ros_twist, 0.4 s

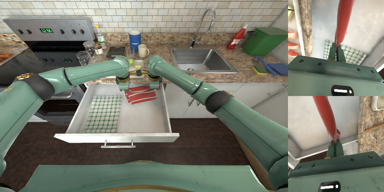R 540 -53 227, 23 -1 -97, 97 3 23, 4. L 531 108 227, 23 1 -97, -97 -2 -23, 4. Base. Head 0 52. Camera 120 1 681, 61 0 -79, 0 -100 0

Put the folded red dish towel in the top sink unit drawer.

right_twist: {linear: {x: 0.036, y: 0.000, z: -0.075}, angular: {x: 0.00, y: -0.02, z: 0.00}}
right_gripper: {position: 0.000}
left_twist: {linear: {x: 0.034, y: 0.001, z: -0.077}, angular: {x: 0.00, y: -0.02, z: 0.00}}
left_gripper: {position: 0.000}
cmd_vel: {linear: {x: 0.000, y: 0.000}, angular: {z: 0.000}}
head: {pan: 0.00, tilt: 0.00}
